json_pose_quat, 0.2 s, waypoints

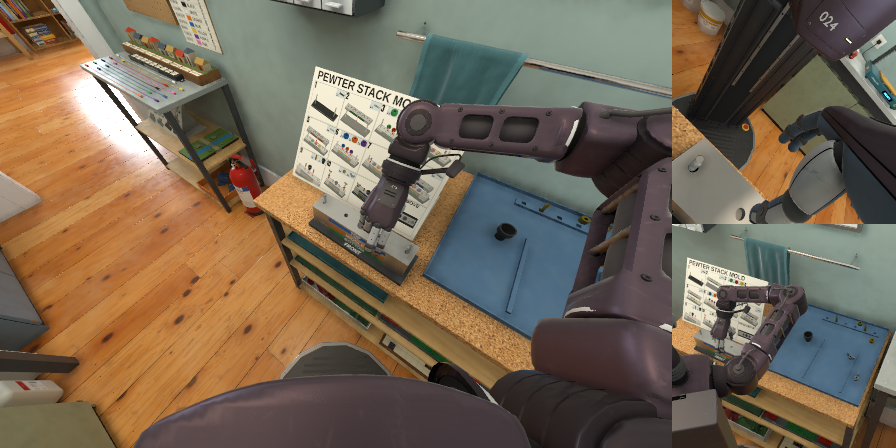R 357 -101 132, 2 1 -100, -85 52 -2, 64, tips 13 1 104, 20 78 105, 5 78 106, -8 33 55, -18 33 50. Base. Camera 124 -2 507, 57 -2 -82, -3 -100 0
{"arm": {"position": [0.357, -0.101, 0.132], "rotation": [0.013, -0.488, 0.873, -0.002], "gripper": 0.064, "thumb": [0.013, 0.001, 0.104], "index": [0.020, 0.078, 0.105], "middle": [0.005, 0.078, 0.106], "ring": [-0.008, 0.033, 0.055], "little": [-0.018, 0.033, 0.050]}, "base": [0.000, 0.000, 0.000]}

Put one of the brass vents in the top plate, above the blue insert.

{"arm": {"position": [0.356, -0.102, 0.132], "rotation": [0.013, -0.488, 0.873, -0.001], "gripper": 0.063, "little": [-0.017, 0.033, 0.050]}, "base": [-0.038, -0.043, 0.072]}
